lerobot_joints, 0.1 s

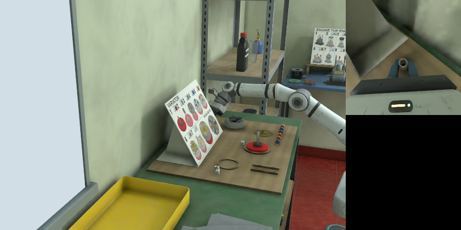R joints 1 54 41 43 65 -73, 858 127 32, 35 61 -71, 87 -50 0, 23. Torso joints 239. Base. Camera -25 1949 799, 48 -81 -34, -86 -51 0
{"j1.pos": 0.8, "j2.pos": 54.5, "j3.pos": 41.5, "j4.pos": 42.7, "j5.pos": 65.4, "j6.pos": -72.8, "grip.pos": 21, "t1.pos": 239.0, "forward.pos": 0.0, "left.pos": 0.0, "turn_left.pos": 0.0}

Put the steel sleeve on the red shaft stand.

{"j1.pos": 1.0, "j2.pos": 53.1, "j3.pos": 41.2, "j4.pos": 41.6, "j5.pos": 66.5, "j6.pos": -71.1, "grip.pos": 16, "t1.pos": 239.1, "forward.pos": 0.0, "left.pos": 0.0, "turn_left.pos": 0.0}
